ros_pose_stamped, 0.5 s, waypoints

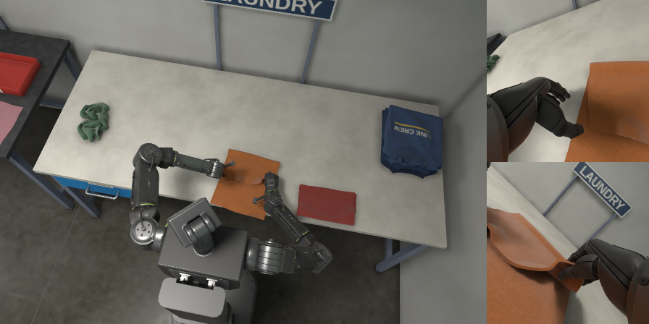R 533 -165 840, 49 9 -87, 85 15 50, 0, tips 14 33 106, 19 47 107, 4 44 107, -11 38 103, -23 40 92. L 520 64 858, 1 -28 -96, -75 -64 18, 55, tips 13 -7 104, 18 -74 105, 4 -75 105, -11 -74 102, -23 -75 91. Base. Camera -220 -154 2467, 45 6 -89, 18 -98 2
right_pose: {position: {x: 0.5326, y: -0.1647, z: 0.8405}, orientation: {x: 0.621, y: 0.740, z: 0.198, w: 0.166}}
right_gripper: {position: 0.0000}
right_thumb: {thumb_x: 0.0145, thumb_y: 0.0333, thumb_z: 0.1061}
right_index: {index_x: 0.0186, index_y: 0.0466, index_z: 0.1068}
right_middle: {middle_x: 0.0045, middle_y: 0.0442, middle_z: 0.1075}
right_ring: {ring_x: -0.0107, ring_y: 0.0380, ring_z: 0.1027}
right_little: {little_x: -0.0235, little_y: 0.0397, little_z: 0.0921}
left_pose: {position: {x: 0.5197, y: 0.0636, z: 0.8577}, orientation: {x: 0.903, y: -0.405, z: 0.063, w: 0.129}}
left_gripper: {position: 0.0549}
left_thumb: {thumb_x: 0.0127, thumb_y: -0.0073, thumb_z: 0.1044}
left_index: {index_x: 0.0177, index_y: -0.0743, index_z: 0.1055}
left_middle: {middle_x: 0.0039, middle_y: -0.0753, middle_z: 0.1049}
left_ring: {ring_x: -0.0106, ring_y: -0.0744, ring_z: 0.1022}
left_little: {little_x: -0.0229, little_y: -0.0751, little_z: 0.0914}
base: {forward: 0.0000, left: 0.0000, turn_left: 0.000}

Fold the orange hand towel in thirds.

right_pose: {position: {x: 0.5325, y: -0.1647, z: 0.8405}, orientation: {x: 0.621, y: 0.742, z: 0.194, w: 0.162}}
right_gripper: {position: 0.0005}
right_thumb: {thumb_x: 0.0155, thumb_y: 0.0635, thumb_z: 0.0934}
right_index: {index_x: 0.0159, index_y: 0.0271, index_z: 0.0986}
right_middle: {middle_x: 0.0042, middle_y: 0.0329, middle_z: 0.1017}
right_ring: {ring_x: -0.0107, ring_y: 0.0378, ring_z: 0.1026}
right_little: {little_x: -0.0234, little_y: 0.0397, little_z: 0.0921}
left_pose: {position: {x: 0.5124, y: 0.0582, z: 0.8735}, orientation: {x: 0.819, y: -0.566, z: 0.008, w: 0.093}}
left_gripper: {position: 0.0489}
left_thumb: {thumb_x: 0.0126, thumb_y: -0.0104, thumb_z: 0.1045}
left_index: {index_x: 0.0175, index_y: -0.0705, index_z: 0.1055}
left_middle: {middle_x: 0.0029, middle_y: -0.0713, middle_z: 0.1053}
left_ring: {ring_x: -0.0106, ring_y: -0.0717, ring_z: 0.1022}
left_little: {little_x: -0.0229, little_y: -0.0726, little_z: 0.0914}
base: {forward: 0.0000, left: 0.0002, turn_left: 0.000}
